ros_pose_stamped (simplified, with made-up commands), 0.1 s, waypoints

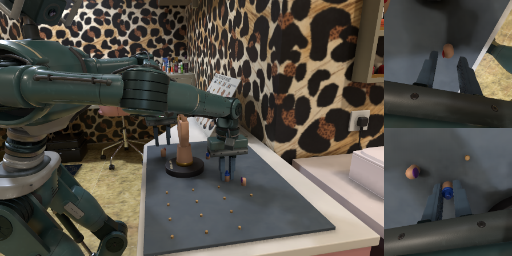R 556 -147 26, 0 0 -100, -100 -1 0, 16. L 376 89 66, 0 0 -100, -99 -10 0, 32. Base. Camera 355 -815 386, 14 95 -29, 99 -16 -3
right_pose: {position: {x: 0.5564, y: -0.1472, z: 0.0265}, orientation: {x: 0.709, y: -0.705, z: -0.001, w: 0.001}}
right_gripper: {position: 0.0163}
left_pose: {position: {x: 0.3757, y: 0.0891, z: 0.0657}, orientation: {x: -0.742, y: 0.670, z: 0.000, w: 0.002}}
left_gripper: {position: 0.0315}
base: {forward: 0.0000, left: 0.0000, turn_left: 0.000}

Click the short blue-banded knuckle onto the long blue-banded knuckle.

right_pose: {position: {x: 0.5554, y: -0.1468, z: 0.0454}, orientation: {x: 0.708, y: -0.706, z: 0.002, w: 0.001}}
right_gripper: {position: 0.0000}
left_pose: {position: {x: 0.3758, y: 0.0891, z: 0.0665}, orientation: {x: -0.742, y: 0.670, z: -0.002, w: 0.000}}
base: {forward: -0.0007, left: 0.0001, turn_left: 0.000}
